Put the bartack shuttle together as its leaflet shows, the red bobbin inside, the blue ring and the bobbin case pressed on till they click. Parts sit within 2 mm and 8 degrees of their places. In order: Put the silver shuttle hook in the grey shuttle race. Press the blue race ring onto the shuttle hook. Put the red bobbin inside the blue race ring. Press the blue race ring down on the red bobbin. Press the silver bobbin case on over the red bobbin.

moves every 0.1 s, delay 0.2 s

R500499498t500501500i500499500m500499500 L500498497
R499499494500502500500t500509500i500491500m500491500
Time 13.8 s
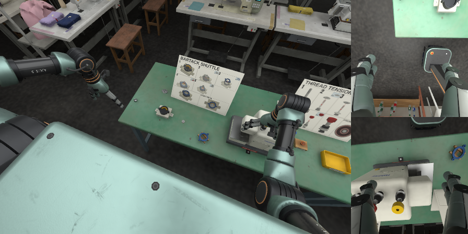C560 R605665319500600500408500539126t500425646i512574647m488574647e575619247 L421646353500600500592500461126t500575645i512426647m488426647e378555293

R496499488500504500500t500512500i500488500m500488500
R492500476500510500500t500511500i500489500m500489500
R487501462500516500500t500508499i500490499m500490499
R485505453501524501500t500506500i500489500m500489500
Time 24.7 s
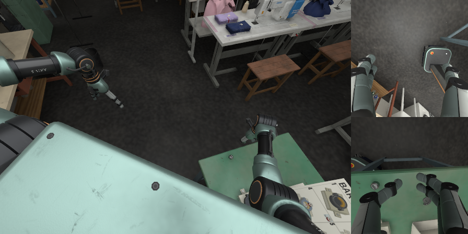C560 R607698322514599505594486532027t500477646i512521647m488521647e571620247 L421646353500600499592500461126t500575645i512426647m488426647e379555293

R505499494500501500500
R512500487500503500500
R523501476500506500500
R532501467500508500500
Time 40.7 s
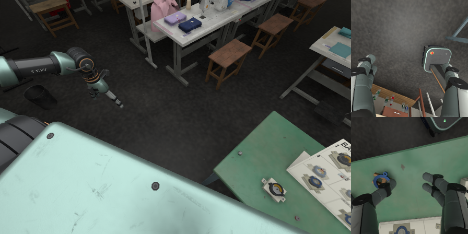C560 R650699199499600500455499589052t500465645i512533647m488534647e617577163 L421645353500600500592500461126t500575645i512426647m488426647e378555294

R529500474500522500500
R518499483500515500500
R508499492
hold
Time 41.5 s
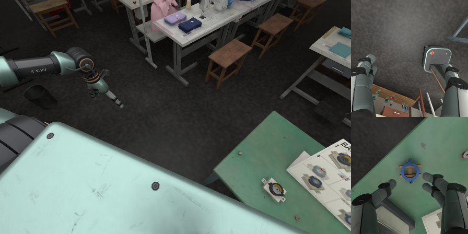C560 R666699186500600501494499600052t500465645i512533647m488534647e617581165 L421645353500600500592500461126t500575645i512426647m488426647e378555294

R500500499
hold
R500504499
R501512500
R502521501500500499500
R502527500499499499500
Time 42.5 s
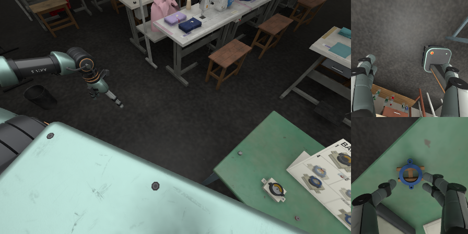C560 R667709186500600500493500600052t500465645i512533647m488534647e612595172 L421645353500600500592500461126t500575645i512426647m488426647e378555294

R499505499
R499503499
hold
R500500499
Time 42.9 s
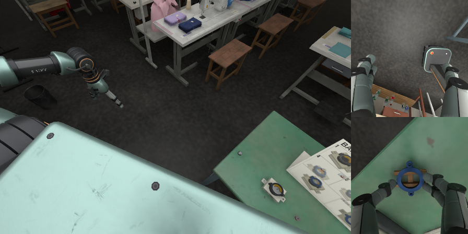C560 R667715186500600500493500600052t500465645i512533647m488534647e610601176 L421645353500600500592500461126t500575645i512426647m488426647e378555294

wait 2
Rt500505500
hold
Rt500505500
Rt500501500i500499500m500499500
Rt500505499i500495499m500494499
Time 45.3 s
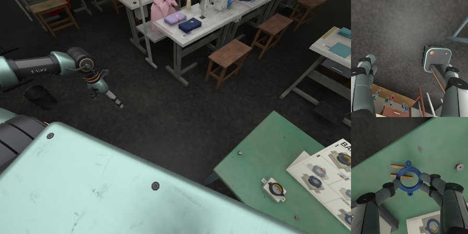C560 R663701195501600499467501595038t500474645i512528646m488528646e616584167 L421645353500600500592500461126t500575645i512426647m488426647e378555294

R476502554500453500500
R475502555501452500500
R476501553501454500500
R476501554500454500500
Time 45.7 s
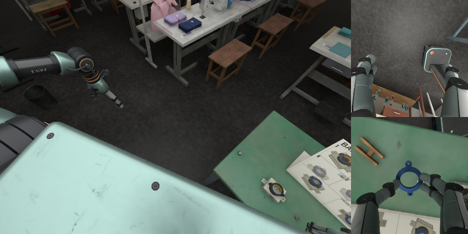C560 R653700217500600500416500554038t500474645i512528646m488528646e613592169 L421645353500600500592500461126t500575645i512426647m488426647e378555294

R476501553500454500500
R476501553500454500500
R476501552500454500500
R480501543500462500500
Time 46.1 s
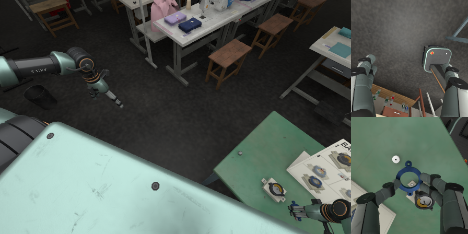C560 R644701239500600500400500492038t500474645i512528646m488528646e605607180 L421645353500600500592500461126t500575645i512426647m488426647e378555294

R485501531500472500500
R492500517500484500500
R497499507501493500500
hold
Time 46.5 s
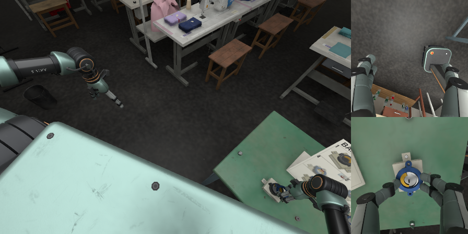C560 R635702258500600499421499439038t500474645i512528646m488528646e597619194 L421645353500600500592500461126t500575645i512426647m488426647e378555293

hold
R500500498500500500500
hold
hold
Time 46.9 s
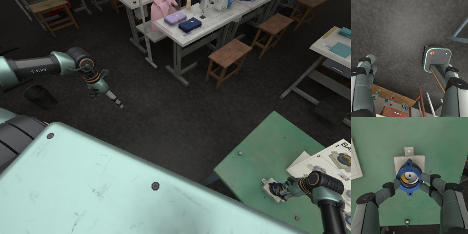C560 R635702260500600500423500436038t500474645i512528646m488528646e597619194 L421645353500600500592500461126t500575645i512426647m488426647e378555294

hold
R499501499
R499503499
R499505499
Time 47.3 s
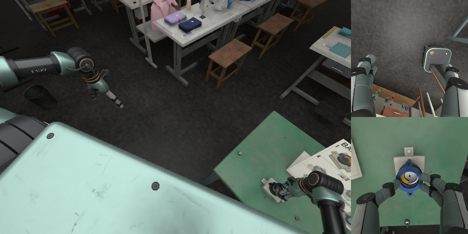C560 R635702259500600500423500436038t500474645i512528646m488528646e597619194 L421645353500600500592500461126t500575645i512426647m488426647e378555294

R499505499
R499505499
R500505499
R500504499
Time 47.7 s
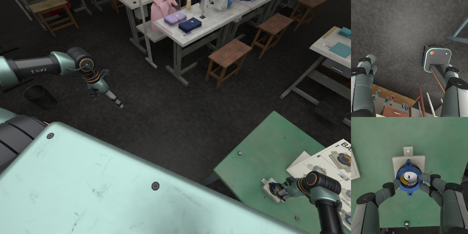C560 R634704259500600500423500436038t500474645i512528646m488528646e596619195 L421645353500600500592500461126t500575645i512426647m488426647e378555294

R500503499
R500503499
R500502499
hold
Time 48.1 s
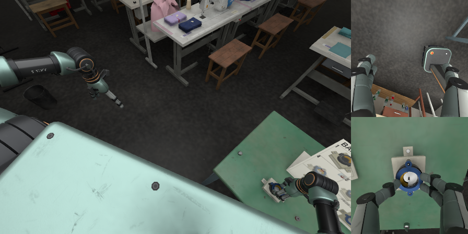C560 R634706259500600500423500436038t500474645i512528646m488528646e595620196 L421645353500600500592500461126t500575645i512426647m488426647e378555294

hold
hold
R500503499
R499505499
R499507499
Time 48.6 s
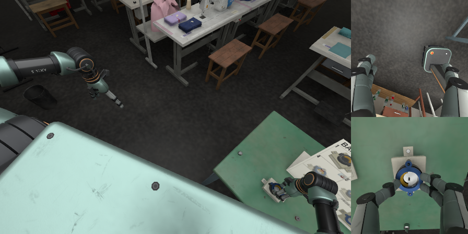C560 R635707259500600500423500436038t500474645i512528646m488528646e595620196 L421645353500600500592500461126t500575645i512426647m488426647e378555294

R499509499
R500510499
R500511498
hold
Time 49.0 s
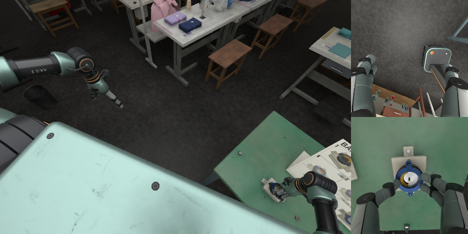C560 R635707260501600500423500436038t500474645i512529646m488528646e596620198 L421645353500600500592500461126t500575645i512426647m488426647e379555294

R500509498
R499506498
R499503498
R500500498
R499498498
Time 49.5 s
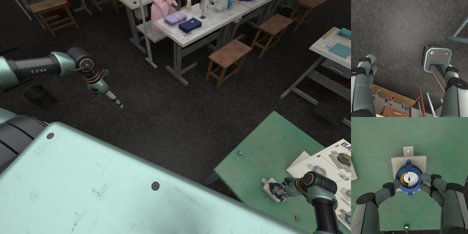C560 R635707260500600500423500436038t500474645i512529645m488528645e596620198 L421645353500600500592500461126t500575645i512426647m488426647e379555294

hold
hold
R500498499
R500498499
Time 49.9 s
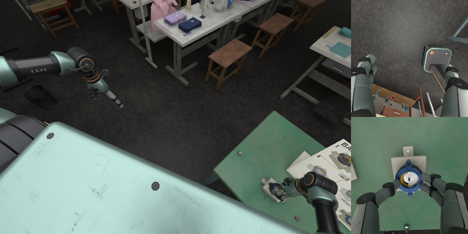C560 R634707259500600500423500436038t500474645i512528646m488528646e594620196 L421645353500600500592500461126t500575645i512426647m488426647e378555293

Rt500514496i500489498m500489498
Rt500509497i500493499m500493499
Rt500500499i500499500m500499500
Rt500494500i500504500m500504500
Rt500492501i500505501m500505501
hold
Rt500497500i500502500
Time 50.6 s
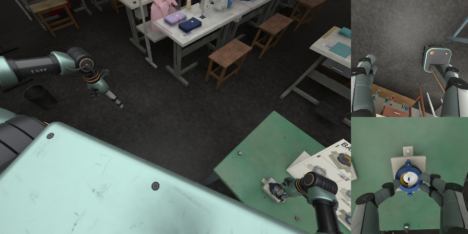C560 R634707259500600500423500436039t500473644i512528646m488528646e595620196 L421645353500600500592500461126t500575645i512426647m488426647e378555294

Rm500501500
hold
hold
R500492498t500504500i500496500m500495499
R502484495501501500500t500511500i500488500m500488499
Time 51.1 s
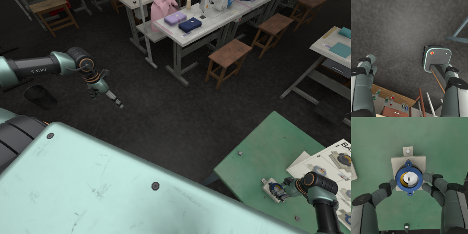C560 R634707259500600500423500436049t500466645i512532646m488533647e595620196 L421645353500600500592500461126t500575645i512426647m488426647e378555294

R511481481501505500500t500511500m500488500
R520484466500509501500t500511500i500488500m500489500
R527493454500512501500t500501500i500499500m500499500
R529500452500513500500t500506499i500495499m500495499
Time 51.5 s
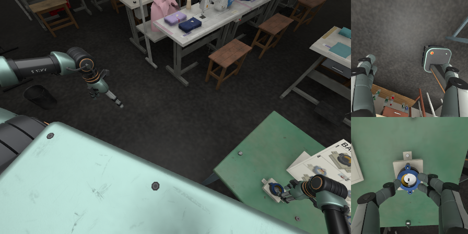C560 R637701254500600500420500440030t500476645i512522646m488522646e598617191 L421645353500600500592500461126t500575645i512426647m488426647e378555293

R530503450500513500500t500504500i500496500m500496500
R528503454500512500500
R521502465501510500500t500500501i500500501m500500501
R512501478501506500500t500506498i500495498m500495498
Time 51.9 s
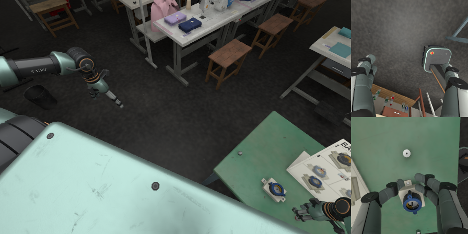C560 R649701236499600500411500455019t500482645i512517646m488517646e607606180 L421645353500600500592500461126t500575645i512426647m488426647e378555294

R506500488500503500500t500501500i500499500m500499500
Rt500504499i500496499m500496499
Rt500508497i500493498m500494498
Rt500499501i500501501m500501501
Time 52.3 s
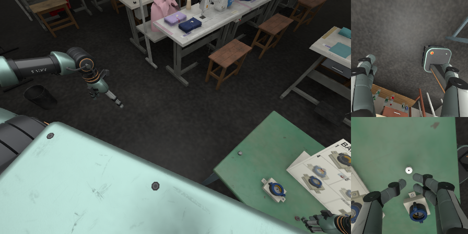C560 R654701227499600501407500462013t500485644i512514646m488515646e611600176 L421645353500600500592500461126t500575645i512426647m488426647e378555294

hold
hold
hold
R499499499i500501500
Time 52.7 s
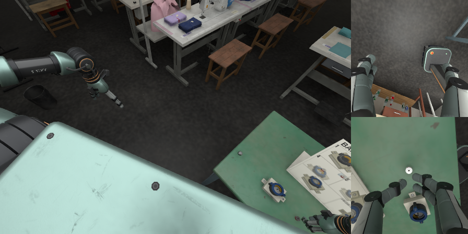C560 R653701227499600501407500462012t500485645i512514647m488514646e611600176 L421645353500600500592500461126t500575645i512426647m488426647e378555294

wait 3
R500508499
R501517499
R501525500500500499500
R501527500
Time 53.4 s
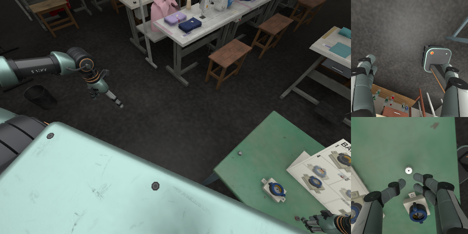C560 R653702227499600501407500462014t500484645i512515647m488515647e610601176 L421645353500600500592500461126t500575645i512426647m488426647e378555294

R500525499
R500520499
R500513499
R500507499
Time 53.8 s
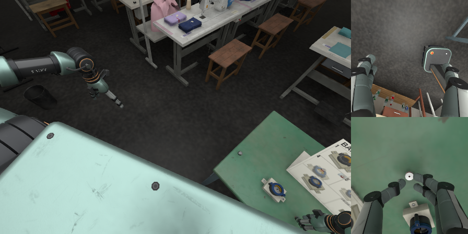C560 R654713227500600501407500462014t500484645i512515647m488515647e606609183 L421645353500600500592500461126t500575645i512426647m488426647e378555294

R500503499
hold
hold
R500500499
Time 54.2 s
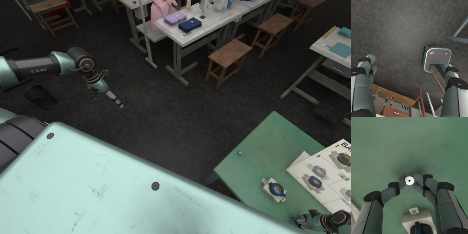C560 R654717227500600500407500462014t500484645i512515647m488515647e604611186 L421645353500600500592500461126t500575645i512426647m488426647e378555294

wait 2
Rt500504500i500496500m500495500
Rt500505500i500495500
Rt500505500i500495500m500494500
Rt500505500i500494500m500494500
Rt500499500i500500499m500494500
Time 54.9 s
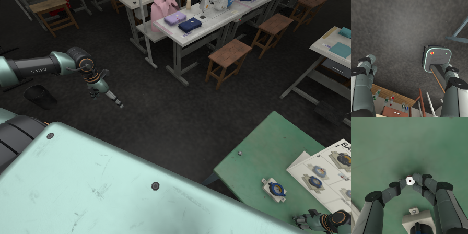C560 R654717227500600501407501462009t500487645i512513647m488512647e604611187 L421645353500600500592500461126t500575645i512426647m488426647e378555294

Rt500501499i500498499m500498499
Rt500505498i500495498m500496498
Rt500509497i500493498m500494497
Rm500495498
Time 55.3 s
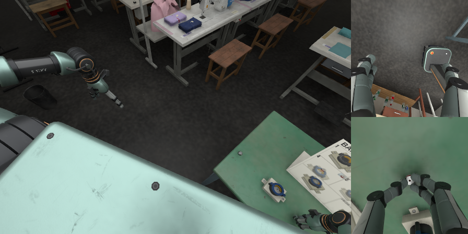C560 R654717227500600500407501462005t500488646i512510646m488508647e605611187 L421645353500600500592500461126t500575645i512426647m488426647e378555294

Rm500495498
Rt500507497i500493497m500494497
hold
hold
R499493499
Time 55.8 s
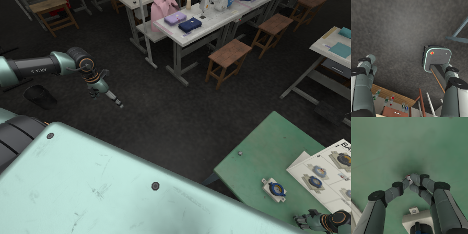C560 R654717227500600500407501462000t500491645i512509647m488507646e604611187 L421645353500600500592500461126t500575645i512426647m488426647e378555294

R499484500
R499468502500499500500
R496458507500498500500
R487463520500494501500
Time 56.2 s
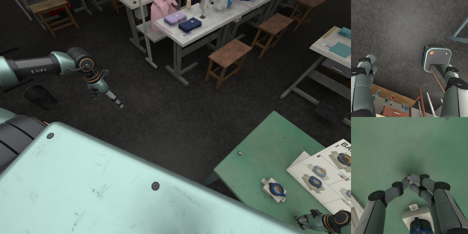C560 R654713228500600500407501462000t500491645i512509646m488507646e605610184 L421645353500600500592500461126t500575645i512426647m488426647e378555294

R478477534500491501500
R473490544500488501500
R471498547499487500500
R471503546499487500500
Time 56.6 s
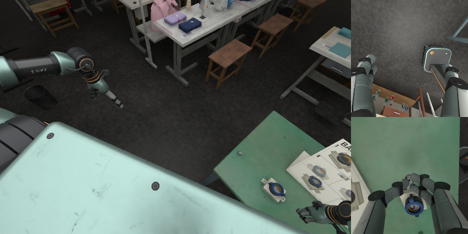C560 R648700238500600500411500454000t500491645i512509646m488507646e608605179 L421645353500600500592500461126t500575645i512426647m488426647e378555294

R473504542500489500500
R481502530500492501500
R487501519500494501500
R494500509
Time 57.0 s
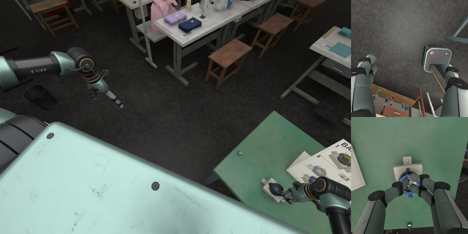C560 R637701256500600500420500439000t500491645i512509646m488506646e599616190 L421645353500600500592500461126t500575645i512426647m488426647e378555293

hold
hold
hold
hold
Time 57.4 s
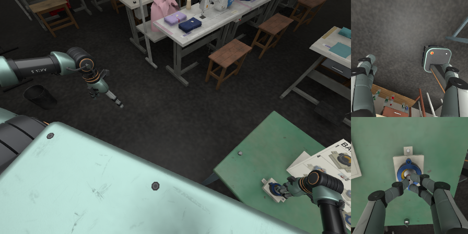C560 R634702260499600499423499436000t500491645i512509646m488506646e597619195 L421645353500600500592500461126t500575645i512426647m488426647e378555294

hold
hold
R501500499
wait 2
R500499499
hold
R500500499500500499500
R499501499
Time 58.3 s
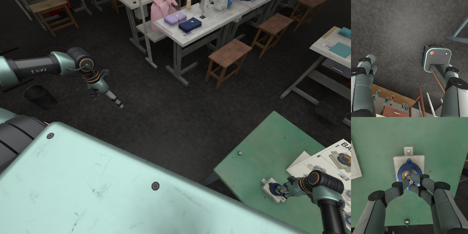C560 R635702260499600499423499436000t500491645i512509646m488506646e597619195 L421645353500600500592500461126t500575645i512426647m488426647e378555294

R499502499501500499500
R499503499501500499500
R499504498501500499500
R499505499
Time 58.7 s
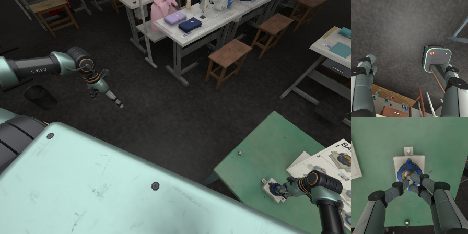C560 R635703259501600500423500436000t500491645i512509646m488506646e596619194 L421645353500600500592500461126t500575645i512426647m488426647e378555294

R500505499
R500504499
R501504499
R501504499
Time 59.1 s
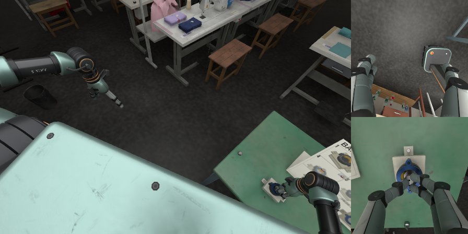C560 R634705259501600500423501436000t500491645i512509646m488506646e595620195 L421645353500600500592500461126t500575645i512426647m488426647e378555294

R500503499
R500503499
Rt500505498i500495498m500497499
hold
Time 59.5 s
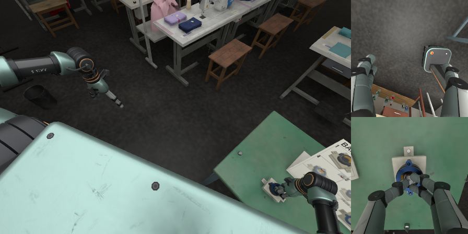C560 R634706259501600500423501436000t500491645i512509646m488506646e595620196 L421645353500600500592500461126t500575645i512426647m488426647e378555294

hold
Rt500504498i500496498m500498499
Rt500500499i500500499m500502500
Rt500495500i500504500m500506500
Rt500494501i500505501m500508501
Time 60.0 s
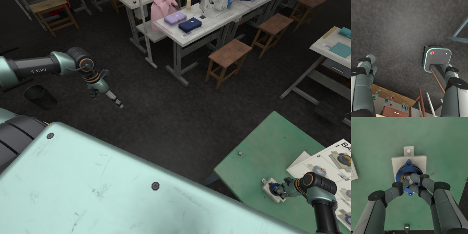C560 R634707260501600500423501436000t500491645i512509646m488506646e595620196 L421645353500600500592500461126t500575645i512426647m488426647e378555294

Rt500494501i500505501
hold
R499499498m500504501
R499496498m500505501
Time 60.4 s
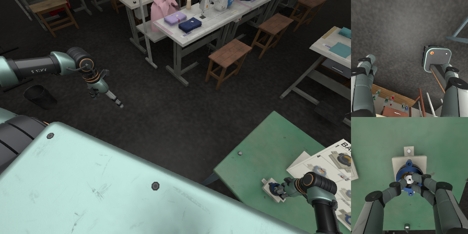C560 R635707260501600500423501436009t500486645i512513646m488511646e595620196 L421645353500600500592500461126t500575645i512426647m488426647e378555294

R499496499i500503500
Ri500501500
Rm500499500
hold
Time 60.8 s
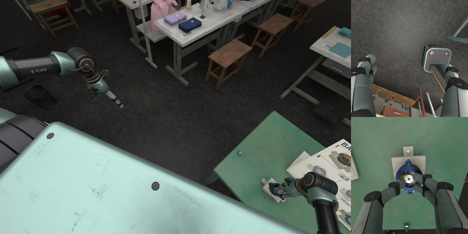C560 R634706259501600500423501436014t500484645i512515647m488515647e595620195 L421645353500600500592500461126t500575645i512426647m488426647e378555294

R501499499
R500494500500501500500
R499486501500503500500
R494482508500514500500
R487484518500532500500
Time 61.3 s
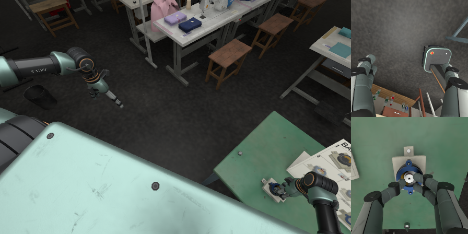C560 R634705260501600500423501437014t500484645i512515647m488514647e595620195 L421645353500600500592500461126t500575645i512426647m488426647e378555294

R481490528500545500500
R478495533500552500500
R478499532500552500500
R477501532500553500500
